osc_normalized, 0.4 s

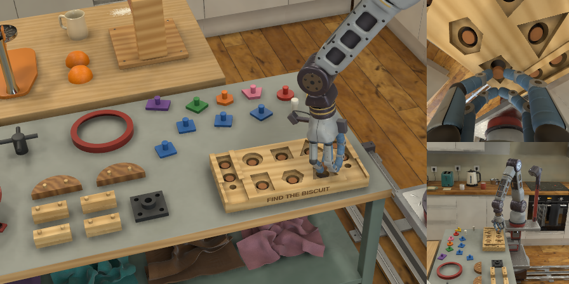R 532 -197 65, -12 12 -99, -69 -72 0, 15, tips 18 -15 147, 18 17 146, -18 7 143, -18 -6 143. Base. Camera 1068 931 1126, -17 -76 -62, -97 26 -5

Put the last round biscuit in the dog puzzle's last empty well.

[0.000, 0.002, -0.012, 0.004, 0.003, 0.006, 0.99, 0.000, 0.000, 0.000, 0.000, 0.000, 0.000, 0.000, 0.000, 0.000, 0.000, 0.000, 0.000, 0.000, 0.000, 0.000]
